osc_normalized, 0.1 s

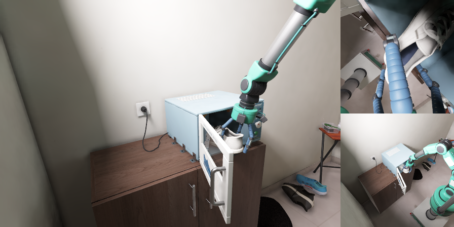R 700 59 67, 19 12 -97, 98 7 20, 117. Camera 116 638 486, 88 -38 -30, -41 -91 -7

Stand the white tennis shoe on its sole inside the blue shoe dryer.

[0.004, 0.005, -0.008, -0.028, -0.010, 0.001, -0.83]
